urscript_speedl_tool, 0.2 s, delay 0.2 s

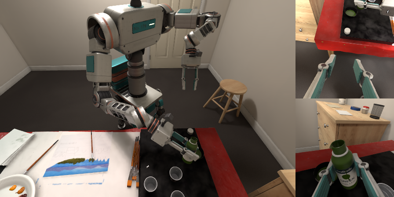R 188 529 269, 84 34 -42, -30 -34 -89, 39. L 240 459 624, -4 79 -62, -100 0 7, 47. Camera 643, 0 66 75, 100 0 0

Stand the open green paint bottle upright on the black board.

speedl(in_tool([-0.049, -0.003, -0.079, -0.01, -0.02, 0.52]), a=5) # right
rq_move(199) # right
speedl(in_tool([0.000, 0.000, 0.000, 0.00, 0.00, 0.00]), a=5) # left
rq_move(171) # left
